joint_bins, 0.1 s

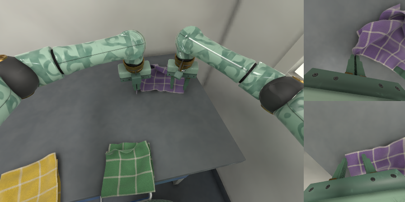R joints 78 18 -68 71 107 -119 -84, 578 -116 890, 0 0 -100, 14 99 0, 45. L joints 89 16 -87 80 105 -105 109, 562 64 904, 14 3 -99, 21 -98 0, 3. Torso joints 296. Base. Head 0 52. Camera 158 0 1324, 62 0 -79, 0 -100 0

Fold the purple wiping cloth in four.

127 127 128 127 126 130 126 104 128 128 128 128 128 128 128 14 128 128 128 128 128 128
